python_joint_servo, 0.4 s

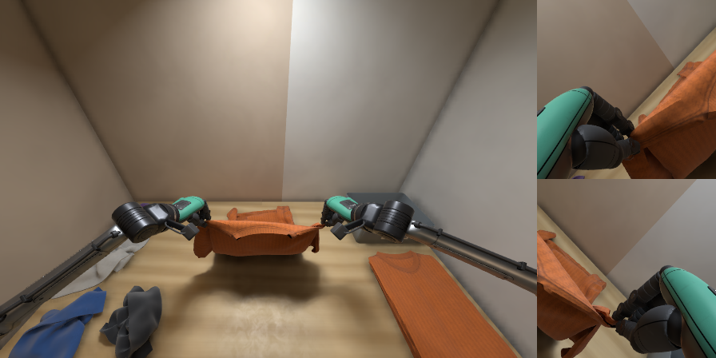R joints 33 67 -49 125 32 -49 46, 469 -182 302, 25 8 -96, 92 30 26, 0, tips 14 44 123, 23 53 126, 5 41 123, -12 47 122, -28 49 109. L joints 10 54 -21 125 33 -56 28, 470 199 301, 26 -7 -96, -92 29 -27, 0, tips 17 -43 125, 22 -57 127, 4 -46 125, -12 -47 121, -28 -49 109. Torso joints 450. Base. Head 0 34. Camera 89 0 727, 82 0 -57, 0 -100 0
right.servo_j([0.581, 1.164, -0.859, 2.188, 0.550, -0.852, 0.804])
right.gripper.move(0.000)
right.move_thumb(0.014, 0.044, 0.123)
right.move_index(0.023, 0.053, 0.126)
right.move_middle(0.005, 0.041, 0.123)
right.move_ring(-0.012, 0.047, 0.122)
right.move_little(-0.028, 0.049, 0.109)
left.servo_j([0.170, 0.937, -0.361, 2.186, 0.573, -0.976, 0.483])
left.gripper.move(0.000)
left.move_thumb(0.017, -0.043, 0.125)
left.move_index(0.022, -0.057, 0.127)
left.move_middle(0.004, -0.046, 0.125)
left.move_ring(-0.012, -0.047, 0.121)
left.move_little(-0.028, -0.049, 0.109)
torso.move(0.450)
base.move(0.000, 0.000, 0.000)
head.move(-0.001, 0.601)

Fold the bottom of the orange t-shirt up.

right.servo_j([0.613, 1.178, -0.856, 2.207, 0.587, -0.873, 0.798])
right.move_thumb(0.022, 0.082, 0.099)
right.move_index(0.017, 0.024, 0.112)
right.move_middle(0.006, 0.035, 0.118)
right.move_ring(-0.012, 0.048, 0.122)
left.servo_j([0.193, 0.952, -0.349, 2.207, 0.602, -1.007, 0.489])
left.move_thumb(0.022, -0.086, 0.097)
left.move_index(0.019, -0.028, 0.113)
left.move_middle(0.006, -0.035, 0.118)
left.move_little(-0.028, -0.050, 0.109)
torso.move(0.436)
